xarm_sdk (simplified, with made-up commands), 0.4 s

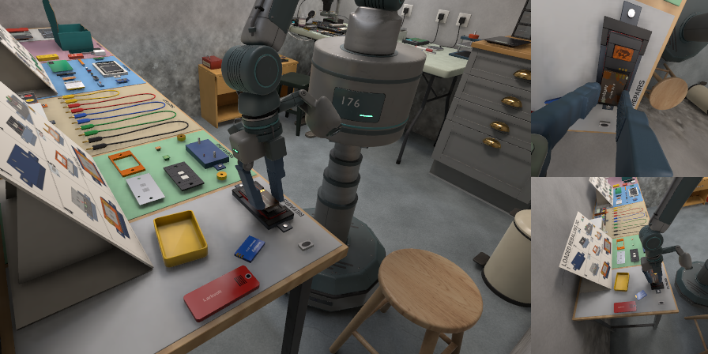R 620 -122 848, -1 22 -98, -76 63 15, 31. Base. Camera 1139 -5 1249, -80 -21 -56, -29 96 5
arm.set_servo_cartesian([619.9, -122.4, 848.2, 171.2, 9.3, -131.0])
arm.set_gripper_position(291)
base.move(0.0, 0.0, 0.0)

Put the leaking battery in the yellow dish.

arm.set_servo_cartesian([654.2, -148.8, 852.3, 171.4, 9.3, -150.9])
arm.set_gripper_position(218)
